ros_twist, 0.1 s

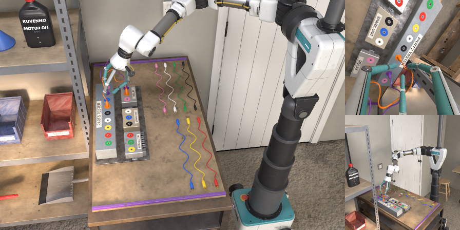R 751 -265 165, 41 -3 -91, 91 0 41, 33, tips 0 -25 200, 19 11 200, -19 11 200. Base. Camera 683 1005 1229, -12 -71 -70, -99 15 2

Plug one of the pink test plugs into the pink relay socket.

twist: {linear: {x: -0.146, y: -0.003, z: 0.196}, angular: {x: 0.07, y: 0.66, z: -0.55}}
gripper: {position: 0.032}
thumb: {thumb_x: 0.000, thumb_y: 0.009, thumb_z: -0.003}
index: {index_x: 0.000, index_y: 0.000, index_z: 0.000}
middle: {middle_x: 0.000, middle_y: 0.000, middle_z: 0.000}
cmd_vel: {linear: {x: 0.000, y: 0.000}, angular: {z: 0.00}}
